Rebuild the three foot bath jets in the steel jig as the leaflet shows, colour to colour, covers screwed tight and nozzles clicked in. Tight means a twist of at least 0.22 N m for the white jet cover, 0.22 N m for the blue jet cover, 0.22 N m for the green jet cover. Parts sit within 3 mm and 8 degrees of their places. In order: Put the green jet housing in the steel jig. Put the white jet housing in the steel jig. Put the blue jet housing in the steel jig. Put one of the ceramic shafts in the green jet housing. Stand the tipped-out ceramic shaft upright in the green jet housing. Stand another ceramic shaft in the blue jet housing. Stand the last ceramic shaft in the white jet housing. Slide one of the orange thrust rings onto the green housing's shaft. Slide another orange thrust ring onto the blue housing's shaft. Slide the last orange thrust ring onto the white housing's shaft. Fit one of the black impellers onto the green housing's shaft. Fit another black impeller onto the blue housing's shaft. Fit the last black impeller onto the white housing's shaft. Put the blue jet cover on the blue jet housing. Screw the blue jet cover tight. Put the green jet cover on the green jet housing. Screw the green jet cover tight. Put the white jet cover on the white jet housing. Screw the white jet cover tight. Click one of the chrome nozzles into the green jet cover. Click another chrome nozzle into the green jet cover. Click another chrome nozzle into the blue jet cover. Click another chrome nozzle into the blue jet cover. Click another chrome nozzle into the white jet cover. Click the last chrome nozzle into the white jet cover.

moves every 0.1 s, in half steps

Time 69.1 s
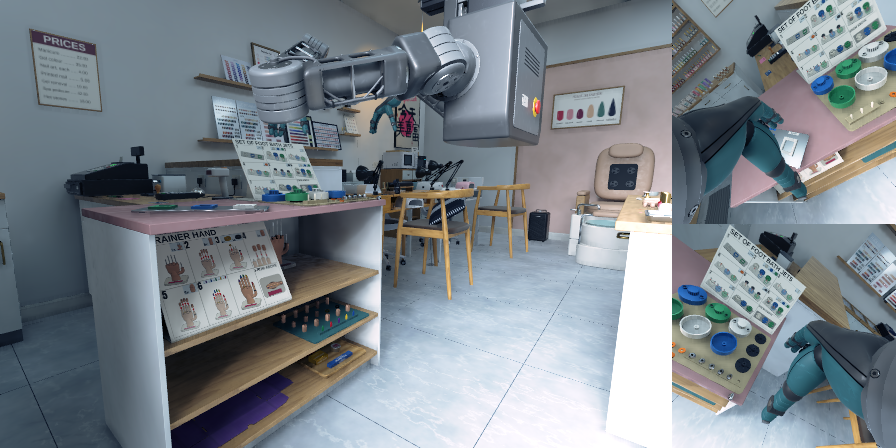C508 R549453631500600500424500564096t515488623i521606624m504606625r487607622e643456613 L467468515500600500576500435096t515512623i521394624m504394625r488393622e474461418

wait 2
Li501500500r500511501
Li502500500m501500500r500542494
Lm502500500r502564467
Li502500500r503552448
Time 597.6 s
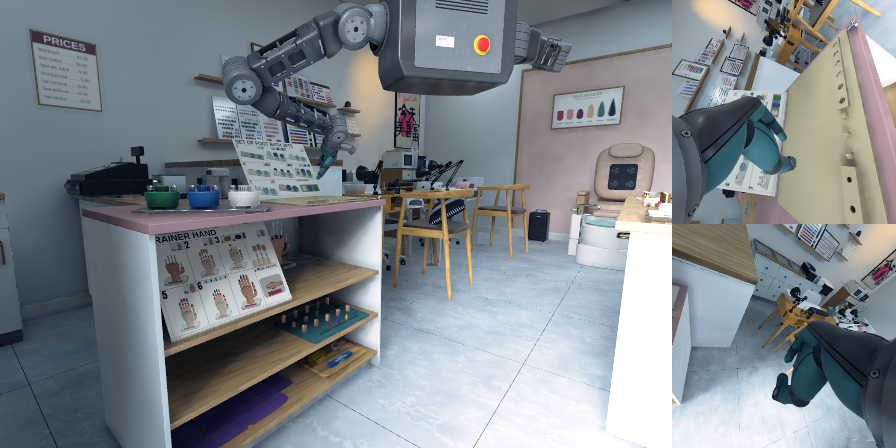C508 R617413655500600500475500597011t517529607i517565608m507544574r490540566e692396579 L487501589451584524481516403017t515476625i515430626m506457574r490460566e436439500

L593512551499526518500e545566572
L593512551501524519500e550560571
L592512549501524519500
L594512549499524516500
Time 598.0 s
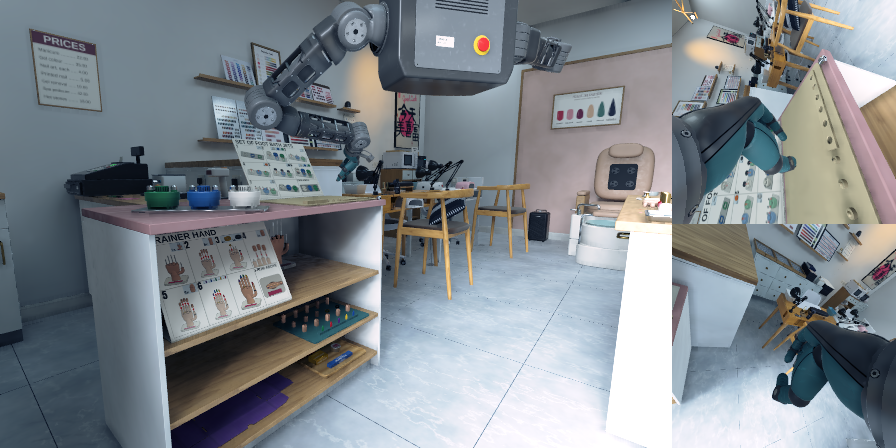C508 R617413655500600500475500597011t517529607i517565608m507544574r490540566e692396579 L507503600444576533461511409017t515476625i515430626m506457574r490460566e447452516

L594512549499522516500
L592512549500520515500e565532568
L592514547500520515500e566522566
L588514547500518513500e568518560
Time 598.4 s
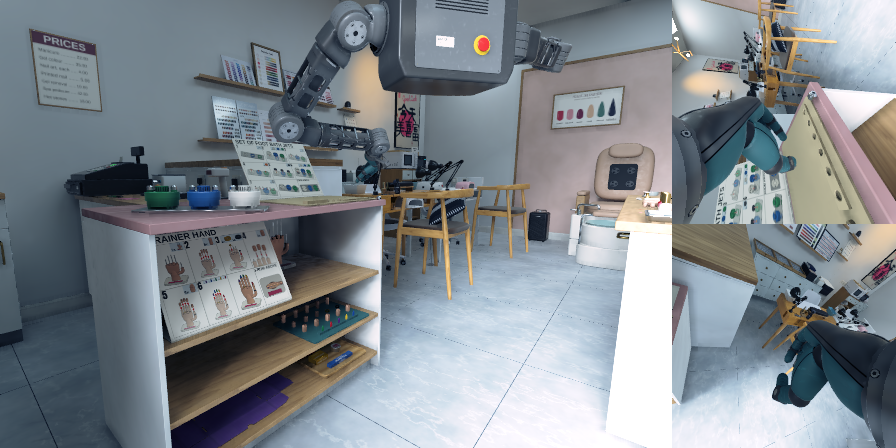C508 R617413655500600500475500597011t517529607i517565608m507544574r490540566e692396579 L527506611441569542446505416017t515476625i515430626m506457574r490460566e462460530

L581516543499516510500e566516551
L572520538500514508500e560514543
L560526531500510506500e555512533
L549528525501508504500
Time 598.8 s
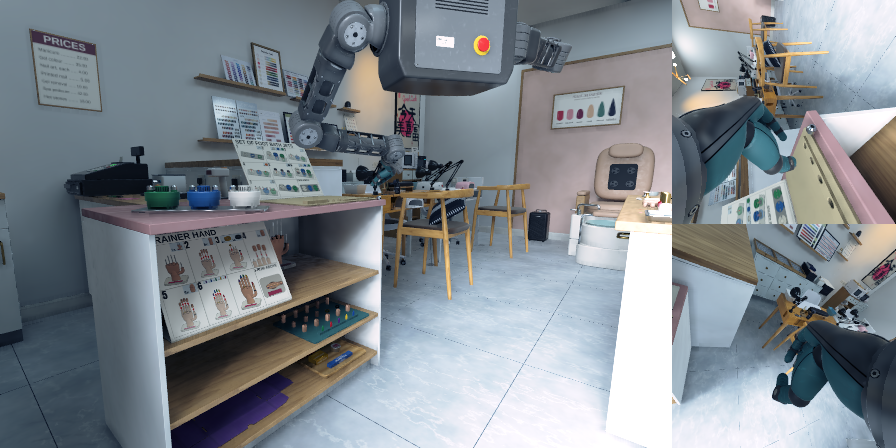C508 R617414655500600500475500597011t517529607i517565608m507544574r490540566e692396579 L543510620441565548438501421017t515476625i515430626m506457574r490460566e476463540

L533532516
L516532509500502500500
L506528502
L502518501
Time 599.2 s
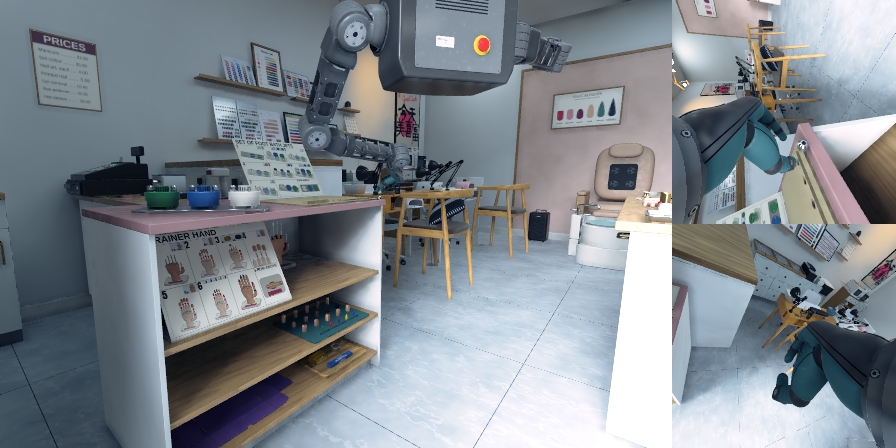C508 R617413655500600500475500597011t517529607i517565608m507544574r490540566e692396579 L548517623441564549436500423017t515476625i515430626m506457574r490460566e482465541

L500510500
hold
hold
hold
hold
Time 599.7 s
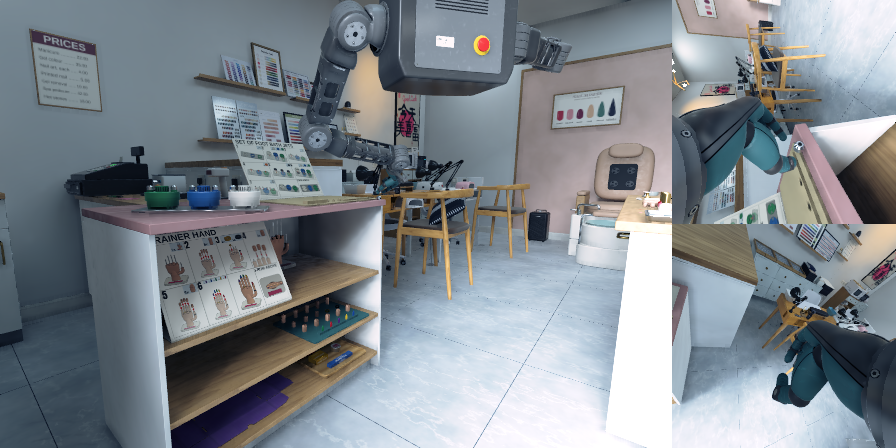C508 R617413655500600500475500597011t517529607i517565608m507544574r490540566e692396579 L548518623441564549436500423017t515476625i515430626m506457574r490460566e482465541

L496506505
L494514513500502500500
L493522515
L495524511500502500500
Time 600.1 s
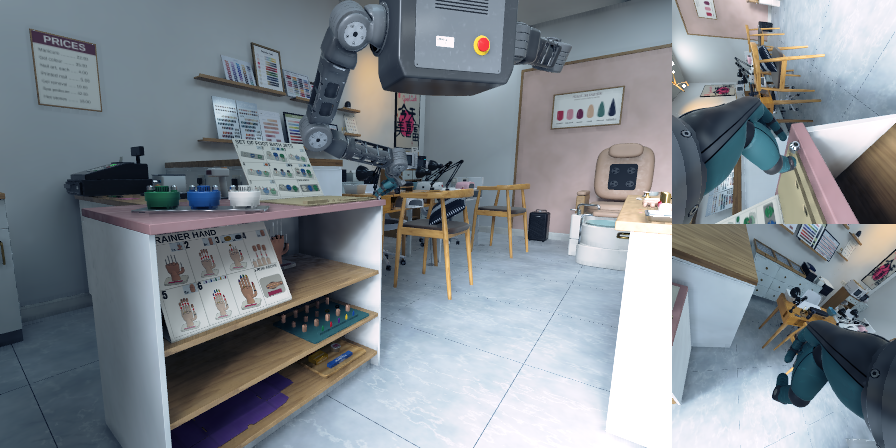C508 R617413655500600500475500597011t517529607i517565608m507544574r490540566e692396579 L547521625441564550436500423017t515476625i515430626m506457574r490460566e482465541

L499522504
L500516500
L500510500
hold
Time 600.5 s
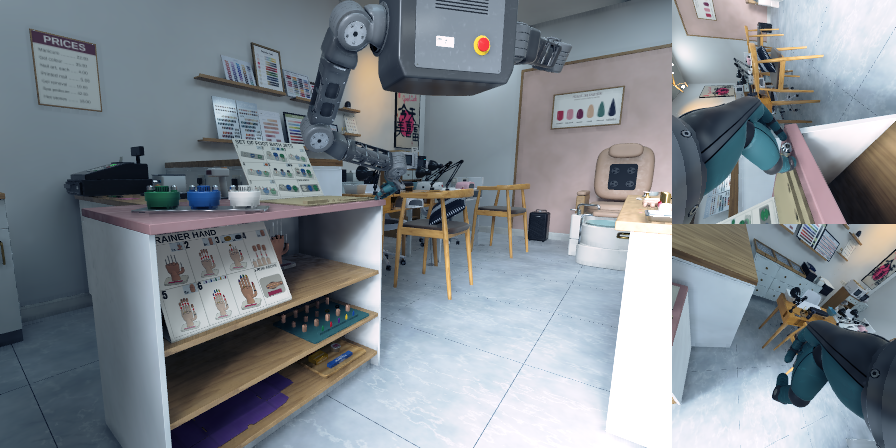C508 R617413655500600500475500597011t517529607i517565608m507544574r490540566e692396579 L547524625442564550435500424017t515476625i515430626m506457574r490460566e483466541

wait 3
Lt500494500i500506500
hold
Li500507500
Lt500495500i500507500
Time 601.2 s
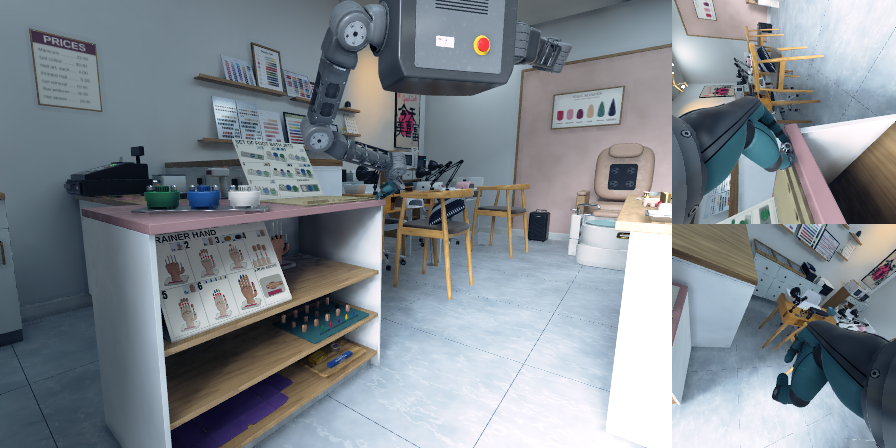C508 R617413655500600500475500597011t517529607i517565608m507544574r490540566e692396579 L547524625442564550435500424009t515470625i515436626m506457574r490460566e483466541

Lt500496500i501507500
Lt500495500i501507500
Lt500496499i501506498
Lt501491497i502510496m500500498r500500498
